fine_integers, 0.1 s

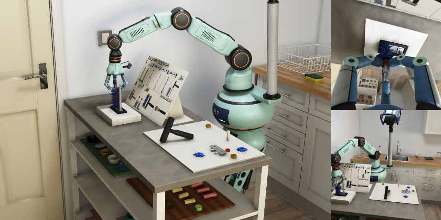R 593 -214 1000, 0 0 -100, 31 95 0, 15, tips 0 -16 131, 13 8 131, -13 8 130. Base. Camera 1498 1942 1717, -46 -82 -33, -88 48 1
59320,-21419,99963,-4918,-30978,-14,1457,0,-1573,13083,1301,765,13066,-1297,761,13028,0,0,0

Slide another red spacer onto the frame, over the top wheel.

59317,-21418,100001,-4922,-30991,-7,1,0,-1265,12910,853,470,12768,-893,565,12825,-1,0,0
